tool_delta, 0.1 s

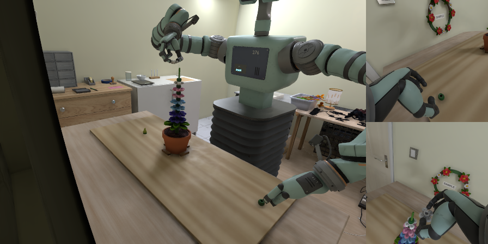R -26 66 674, 35 87 -35, -71 0 -71, 15, tips 14 20 91, 15 57 92, 5 38 53. L 233 335 372, -25 86 44, 87 0 49, 17, tips 14 -19 90, 14 -60 91, 5 -37 62. Camera 1207, 2 37 93, 100 -5 0

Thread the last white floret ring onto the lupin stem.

R505500501500501500485t500506498i501494498m500500501 L500500500500500500499t500500500i500500500m500500500
